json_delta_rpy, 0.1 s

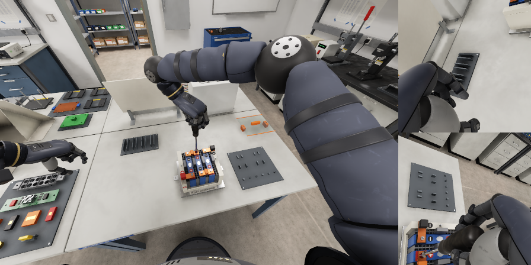R 513 -12 303, 0 0 -100, -34 -94 0, 23, tips 15 27 124, 24 64 125, 6 65 126, -10 43 56, -22 42 51. L 390 400 243, 0 0 -100, -82 57 0, 19, tips 15 -23 125, 16 -70 125, 6 -43 74, -10 -40 66, -21 -39 59. Base. Camera 129 -5 675, 67 -4 -74, -5 -100 0

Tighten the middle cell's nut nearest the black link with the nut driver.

{"right": {"position": {"x": 0.4, "y": 0.2, "z": -0.1}, "rotation": {"roll": -0.1, "pitch": 0.1, "yaw": -3.7}, "grip": 0.09}, "left": {"grip": 0.19}}
